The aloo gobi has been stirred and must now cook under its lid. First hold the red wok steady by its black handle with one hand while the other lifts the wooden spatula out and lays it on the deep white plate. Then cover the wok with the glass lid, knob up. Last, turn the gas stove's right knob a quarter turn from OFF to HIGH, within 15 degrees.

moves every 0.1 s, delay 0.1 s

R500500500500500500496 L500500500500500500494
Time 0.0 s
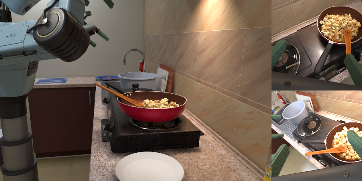C512 R462463471542549577583513446110e454491381 L450498556579557476455527415110e360503614

R500503502500502501500 L501505500499501501500
R500507506499505502497 L503513500498503502495
R500512511498508503500 L506523501497505503500
R499517514498511504496 L508531502496506505494
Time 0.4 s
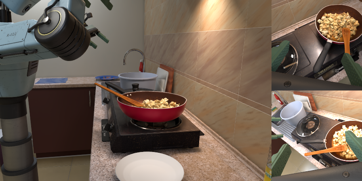C512 R462465473545551574580514442103e455491382 L451501556577558473452524416099e361507614

R499521517498513505500 L509538502496507506500
R499523518497515506497 L509542501495508506494
R499525519497516507500 L508545500495508506500
R498526520497516507496 L505546499496508505494
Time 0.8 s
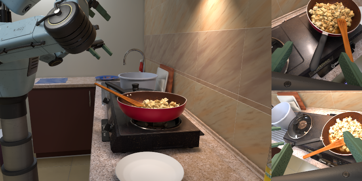C512 R462475480554557561565518426096e457487390 L455518556568562460441513420087e363523611

R498526520497516506500e502480524 L503545498496507505500
R498526519497516506497e499475522 L503544497496506505495
R497527518497516507500e498476526 L502538497497505504500
R497528519497516507496e497476527 L502532499498504503494
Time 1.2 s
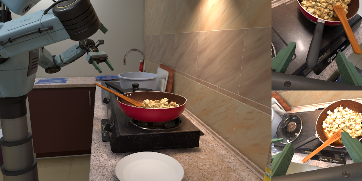C512 R461486489561565544543519412089e458479401 L457538555558564450432504427076e361534606

R497529519497516507500e495475528 L502524500498503502500
R497528519498516507496e494479531 L501517500498502502500
R496529519498516506500e494484534 L501509500
R496530519497516507497e494488536 L501503500500501501500
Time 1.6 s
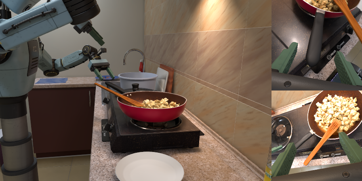C512 R459499497563573526518518403081e456469414 L458547555554564446429500429070e360539604

R497530519497516507500e492489536 L500500500
R496530519497515507496e491493536
R495531519497515506500e493503538
R496531519497516506497e495511538
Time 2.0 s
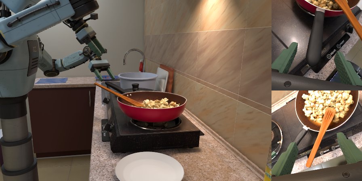C512 R458512505559580507493514401074e453465430 L458548555553564445429500430070e361539604

R496533519497516507500e493510537
R495533519497516507496e490508536
R495532519498516506500e490512535
R495532519498515506497
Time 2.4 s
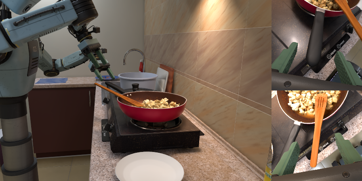C512 R456527514551585489467507406067e449469446 L458547555554564445429500430070e361539604

R496529516498513506500
R497524513498511505496
R497517510499508503500
R497512507499505502500
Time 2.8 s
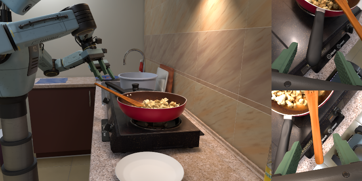C512 R454538520541588477450501414060e446477459 L458547555554564445429500430070e361539604

R498506504500503501500
R500502502
hold
hold
R500501500 L501501499
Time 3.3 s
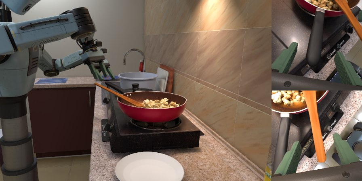C512 R453541522539589475446500416060e444480462 L458547555554564445429500430070e361539604

R502508499 L504506496
R505516497 L507511493
R508524496 L511518489
R510529495 L514523487
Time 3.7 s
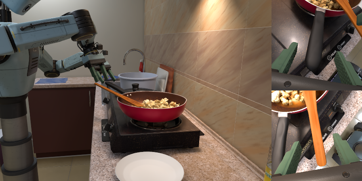C512 R455547521539589476446500416060e446483462 L461552552554564445429500430070e363542602

R509528495 L514521487
R507523496 L511517490
R504515497 L507511493
R502509499 L503507496
